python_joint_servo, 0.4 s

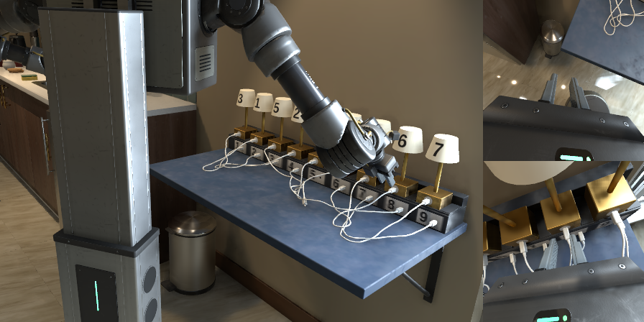R joints -13 40 14 94 -25 -52 69, 441 -630 119, 51 -40 -76, -62 -78 0, 25. L joints 30 73 -66 130 -29 -41 89, 409 332 200, 53 -22 -82, -39 -92 0, 25. Torso joints 923. Base. Camera -891 -546 604, 91 26 -33, 29 -96 3
right.servo_j([-0.220, 0.703, 0.237, 1.645, -0.431, -0.908, 1.196])
right.gripper.move(0.025)
left.servo_j([0.532, 1.267, -1.156, 2.269, -0.508, -0.717, 1.547])
left.gripper.move(0.025)
torso.move(0.923)
base.move(0.000, 0.000, 0.000)

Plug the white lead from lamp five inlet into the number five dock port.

right.servo_j([-0.100, 0.597, 0.150, 1.705, -0.321, -1.282, 1.323])
left.servo_j([0.530, 1.268, -1.156, 2.271, -0.506, -0.717, 1.546])
